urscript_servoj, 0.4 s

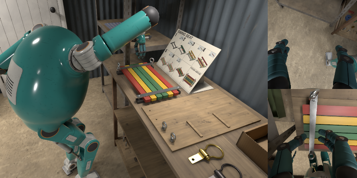R joints 140 49 -109 88 -59 72 -19, 538 -73 944, 0 1 -100, -23 -97 -1, 31, tips 0 -25 145, 12 24 147, -12 24 147. L joints -36 18 8 126 -149 37 -101, 163 372 583, 51 0 -86, 0 -100 0, 126, tips 0 75 145, 12 -74 147, -12 -74 147. Torso joints 398. Base. Camera -280 -917 1441, 57 61 -55, 75 -66 3
servoj([2.4360, 0.8468, -1.9068, 1.5395, -1.0383, 1.2510, -0.3263]) # right
rq_move(192) # right
set_thumb([0.000, -0.025, 0.145]) # right
set_index([0.012, 0.024, 0.147]) # right
set_middle([-0.012, 0.024, 0.147]) # right
servoj([-0.6340, 0.3093, 0.1418, 2.1962, -2.6008, 0.6422, -1.7547]) # left
rq_move(0) # left
set_thumb([0.000, 0.075, 0.145]) # left
set_index([0.012, -0.074, 0.147]) # left
set_middle([-0.012, -0.074, 0.147]) # left
set_torso([0.398])
set_base([0.000, 0.000, 0.0000])

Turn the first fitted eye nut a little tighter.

servoj([2.4503, 0.8857, -1.8272, 1.7581, -1.0966, 1.2388, -0.7267]) # right
rq_move(191) # right
servoj([-0.6336, 0.3088, 0.1413, 2.1948, -2.6016, 0.6422, -1.7550]) # left
set_base([0.000, 0.000, -0.0001])
